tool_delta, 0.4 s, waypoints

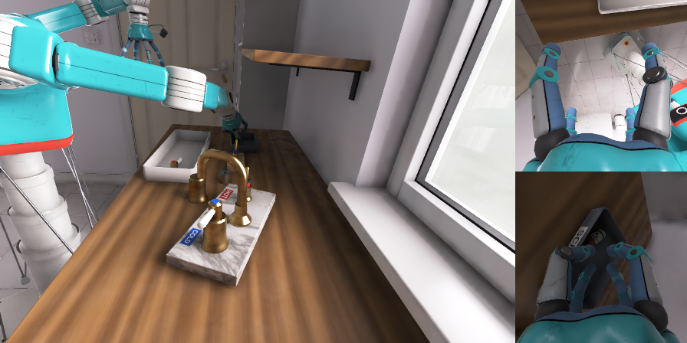R -57 318 1023, 25 71 66, 94 -35 1, 29, tips 0 -21 123, 20 0 123, 0 21 123, -20 0 123. L -425 81 1017, 0 100 0, 67 0 -74, 126, tips 0 73 123, 73 0 123, 0 -73 123, -73 0 123. Base. Camera 379, 4 44 90, 100 -9 0

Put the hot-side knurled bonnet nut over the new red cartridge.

R498496434505493491528t500486500i514500500m500514500r486500500 L500500500500500500500 B500500500
